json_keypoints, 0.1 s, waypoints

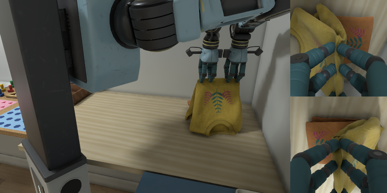R 583 -168 199, 11 11 -99, -69 -71 -16, 0, tips 18 -6 131, 19 9 132, -19 8 133, -19 -8 131. L 506 -92 199, 11 11 -99, 69 71 16, 0, tips 18 4 130, 19 -10 133, -19 -9 132, -19 7 131. Base. Camera -238 -551 465, 61 69 -38, 74 -67 -2
{"right": {"points": [570.5, -181.6, 317.7, 590.3, -160.7, 200.8, 576.6, -174.9, 197.6], "thumb": [18.1, -6.1, 131.4], "index": [18.6, 8.6, 132.1], "middle": [-18.6, 8.3, 132.5], "ring": [-18.6, -8.4, 130.9]}, "left": {"points": [493.4, -105.9, 318.0, 513.4, -85.2, 201.0, 499.6, -99.4, 197.9], "thumb": [17.6, 3.8, 129.8], "index": [18.6, -10.3, 132.5], "middle": [-18.6, -8.8, 131.6], "ring": [-18.6, 7.3, 130.8]}, "base": [0.0, 0.0, 0.000]}

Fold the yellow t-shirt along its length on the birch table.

{"right": {"points": [564.7, -186.7, 330.6, 584.0, -166.9, 213.4, 570.2, -181.1, 210.4], "thumb": [18.4, 25.1, 109.0], "index": [18.6, -35.6, 94.6], "middle": [-18.6, -35.7, 94.5], "ring": [-18.6, 32.0, 97.0]}, "left": {"points": [487.4, -111.2, 330.9, 506.9, -91.4, 213.8, 493.1, -105.6, 210.8], "thumb": [18.4, -24.4, 109.7], "index": [18.6, 34.7, 95.0], "middle": [-18.6, 33.5, 96.4], "ring": [-18.6, -33.1, 97.1]}}
